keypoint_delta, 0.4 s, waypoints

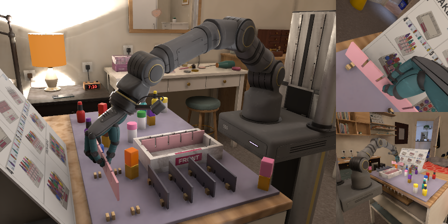R -130 283 511, 1 100 0, -87 1 -49, 0, tips 13 33 104, 18 46 104, 5 45 103. Base. Camera 377, 1 32 95, 100 -2 0

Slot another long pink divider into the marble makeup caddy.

R540461541496499510509500496t500512495i499494497m500494497 B500500500
